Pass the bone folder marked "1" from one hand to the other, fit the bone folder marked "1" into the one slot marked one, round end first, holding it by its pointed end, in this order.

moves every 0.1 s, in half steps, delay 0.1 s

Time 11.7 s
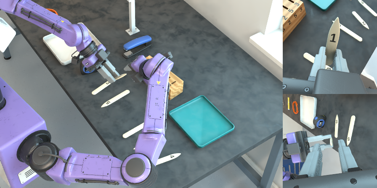C548 R489797546457567561563571467034e497788435 L474815555563571468454500411019e362754597

R499502501
R489514509
R475532520
R464546529
R458552535501500499500
R464548532
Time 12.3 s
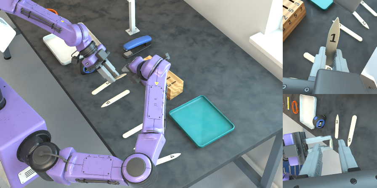C548 R485803550457567561563571467034e498789437 L474815555563571468454500411019e362754597

R471538525
R482524513
hold
hold
hold
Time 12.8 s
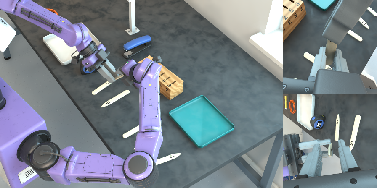C548 R481808554457567561563570468034e498791438 L474815555563571468454500411019e362754597

R500500500
hold
R500500500500500500466
hold
hold
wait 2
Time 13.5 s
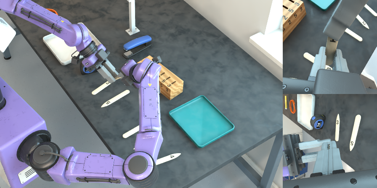C548 R481808554457566561563571468003e498791438 L474815555563571468454500411019e362754597

hold
L500498500500500500531
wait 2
R499500501
R504502507 L496496501
R516508515499500499500 L489490506e485506510
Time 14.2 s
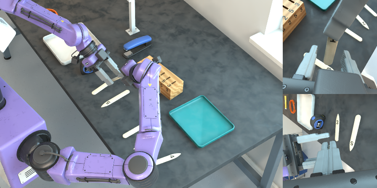C548 R481808554457567561563570468003e498791438 L474815555563571468454500411050e362754597

R530512529496502496500 L478480512
R540512542488508486500 L465470519
R543510550483512478500 L452462526
R542506554477516469500 L443458533
R541504556474518466500 L437462536
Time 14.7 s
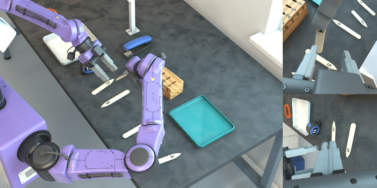C548 R488811561464573558567563461003e499787448 L468810559563571468454501411050e353755600

R538500556473520465500 L438468538
R538498556473522465500 L445476536
R536498555473522465500 L452480532
R535498553474522464500 L459486528
R533498555474520464500 L468490522
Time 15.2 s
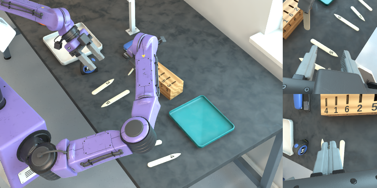C548 R495811572491589545572537441003e495775466 L457804566563571468454501411050e340758602

R533498555474520464500 L478494515
R532500553477518466500 L487496507
R529504548480518469500
R528506543484514473500
R523510539487512479500
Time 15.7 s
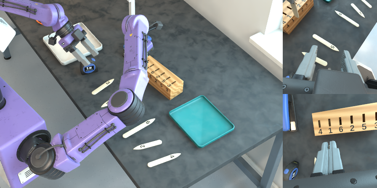C548 R502811583519594527568507427003e485768485 L453803568563571468454500411050e336759603

R519512535491508486500
R513514527494504492500
hold
hold
R501500501
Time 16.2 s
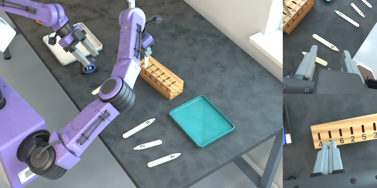C548 R505814589526594522566500425003e480769493 L453803568563571468454500411050e336759603

hold
hold
hold
R503500503
R507500504
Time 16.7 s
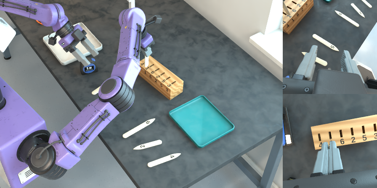C548 R505814589526594522566500425003e480769494 L453803568563571468454500411050e336759603

R510502507
R510504510
R511504511
R510502513
R511500511
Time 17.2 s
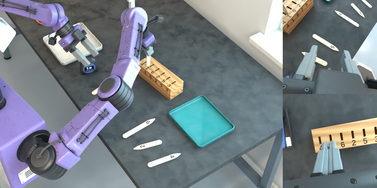C548 R507814591526594522566500425003e478771496 L453803568563571468454500411050e336759603

R510500510
R510502510
R510504510
R510506510
R507510507
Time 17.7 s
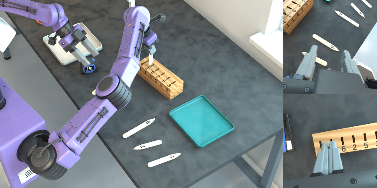C548 R510815593526594522566500425003e477773499 L453803568563571468454500411050e336759603

R504512504
R501512501
R500514500
R500514500
R500516500
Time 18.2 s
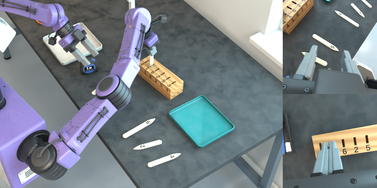C548 R510818593526594522566500425003e477774500 L453803568563571468454500411050e336759603

R500514500
R500514500
R500514500
R499516499
R499516499
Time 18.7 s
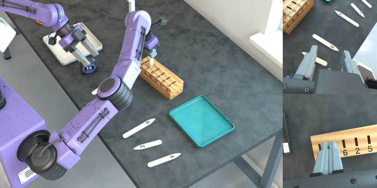C548 R510821593526594522566500425003e478775499 L453803568563571468454500411050e336759603

R499514499
R500514500
R500514500
R500514500
R500514500
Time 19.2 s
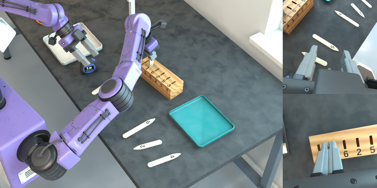C548 R510824593526594522566500425003e479776499 L453803568563571468454500411050e336759603

R500516500
R500516500
R500516500
R500514500
R500514500
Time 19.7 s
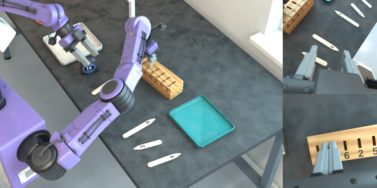C548 R510827593526594522566500425003e480778499 L453803568563571468454500411050e336759603

R499514499
R499514499
R500514500
R500514500
R500514500
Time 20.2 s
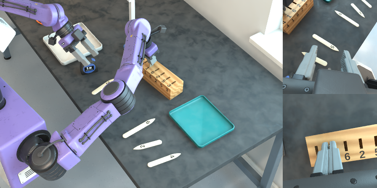C548 R510829593526594522566500425003e480778498 L453803568563571468454501411050e336759603

R501502501
hold
hold
R500502500
hold
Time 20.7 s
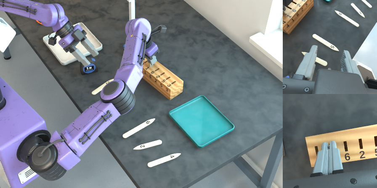C548 R510829593526594522566500425003e480778499 L453803568563571468454500411050e336759603

hold
R500502500500500500531
hold
R500500500
hold
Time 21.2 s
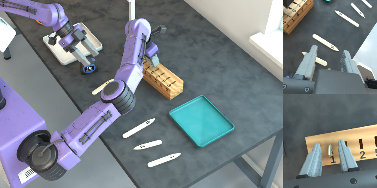C548 R510829593526594522566500425034e480778498 L453803568563571468454500411050e336759603

R499496499
R499486499
R497470497
R494446494
R491424492
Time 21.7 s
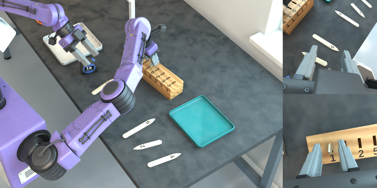C548 R509824593526594522566500425034e480777498 L453803568563571468454500411050e336759603

R487412490
R487410490
R487418490
R489430489
R490444490
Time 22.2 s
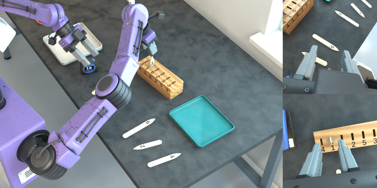C548 R507808591526594522566500425034e476769497 L453803568563571468454500411050e336759603

R491458492
R494474494
hold
hold
hold
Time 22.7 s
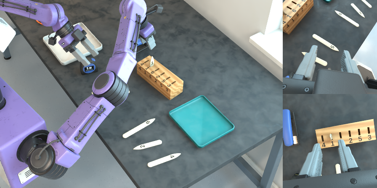C548 R506802590526594522566500425034e475767497 L453803568563571468454500411050e336759603

hold
hold
hold
hold
hold
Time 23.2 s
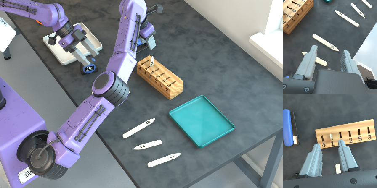C548 R506802590526594522566500425034e475767497 L453803568563571468454500411050e336759603

hold
hold
hold
hold
hold
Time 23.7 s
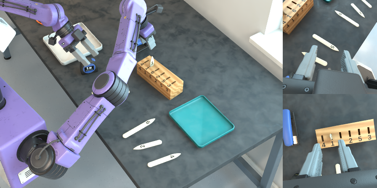C548 R506802590526594522566500425034e475767497 L453803568563571468454500411050e336759603

done
